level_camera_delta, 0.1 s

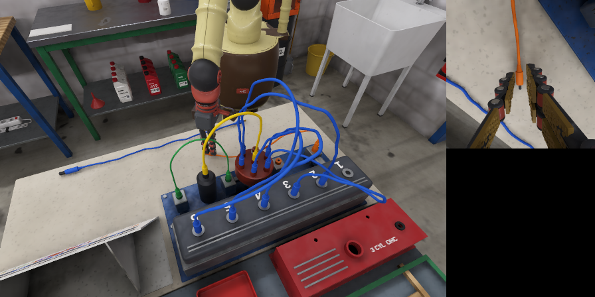R -54 609 531, 0 100 0, -29 0 -96, 19. Base. Camera 659, -2 76 65, 100 2 0

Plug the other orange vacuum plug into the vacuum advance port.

R499518500499501500500 B500500500
